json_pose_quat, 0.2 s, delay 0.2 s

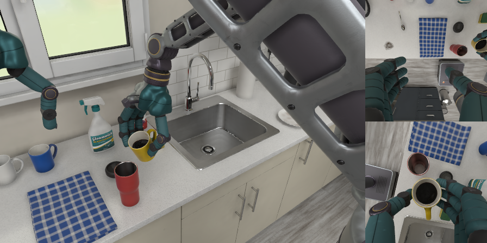R 780 239 1105, 1 27 -96, 96 26 9, 70, tips 0 -49 231, 37 41 234, 0 50 235, -37 42 234. L 715 585 1330, 0 0 -100, 0 -100 0, 122, tips 0 76 232, 37 -74 235, 0 -74 235, -37 -74 235. Camera 81 536 1672, 70 -47 -54, -55 -83 1
{"right": {"position": [0.780, 0.239, 1.105], "rotation": [0.077, -0.598, -0.790, -0.113], "gripper": 0.070, "thumb": [0.000, -0.049, 0.231], "index": [0.037, 0.041, 0.234], "middle": [0.000, 0.050, 0.235], "ring": [-0.037, 0.042, 0.234]}, "left": {"position": [0.715, 0.585, 1.330], "rotation": [0.001, 1.000, 0.000, -0.001], "gripper": 0.122, "thumb": [0.000, 0.076, 0.232], "index": [0.037, -0.074, 0.235], "middle": [0.000, -0.074, 0.235], "ring": [-0.037, -0.074, 0.235]}}

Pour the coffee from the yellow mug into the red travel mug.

{"right": {"position": [0.773, 0.250, 1.105], "rotation": [0.060, -0.596, -0.792, -0.118], "gripper": 0.055, "thumb": [0.000, -0.024, 0.224], "index": [0.037, 0.030, 0.232], "middle": [0.000, 0.031, 0.231], "ring": [-0.037, 0.030, 0.232]}, "left": {"position": [0.713, 0.584, 1.332]}}
